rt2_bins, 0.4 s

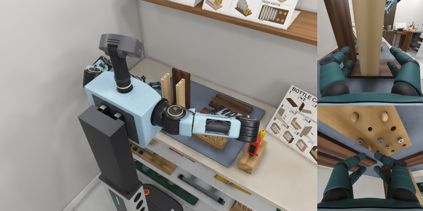R 447 -212 94, 35 36 -86, -70 72 1, 17, tips 18 -16 131, 19 17 131, -19 17 131, -19 -17 131. L 455 163 135, 3 -100 1, -100 -3 -2, 86, tips 19 51 131, 19 -52 131, -19 -51 131, -19 51 131. Base. Camera -505 -671 1291, 53 47 -71, 60 -80 -8

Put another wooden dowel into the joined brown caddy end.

0 128 128 125 128 128 128 216 128 128 128 128 128 128 128 128 128 128 128 128 128 128 128 128 128 128 57 128 128 128 128 128 128 128 128 128 128 128 128 128 128 128
